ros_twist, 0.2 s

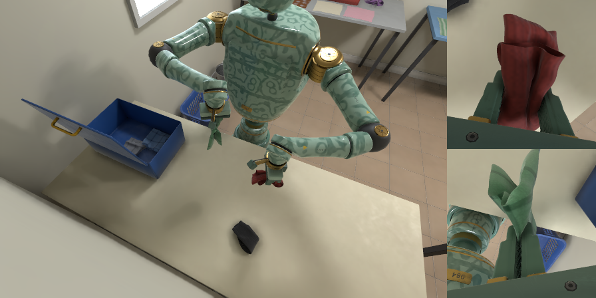R 373 -28 312, -15 -14 -98, 67 -74 0, 3. L 427 265 233, 0 -1 -100, -84 -55 1, 33. Base. Camera 826 315 960, -47 -31 -83, -57 82 1

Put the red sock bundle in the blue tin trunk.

right_twist: {linear: {x: 0.000, y: 0.000, z: 0.000}, angular: {x: 0.00, y: 0.00, z: 0.00}}
right_gripper: {position: 0.000}
left_twist: {linear: {x: 0.000, y: 0.000, z: 0.000}, angular: {x: 0.00, y: 0.00, z: 0.00}}
left_gripper: {position: 0.033}
cmd_vel: {linear: {x: 0.003, y: -0.027}, angular: {z: -0.02}}
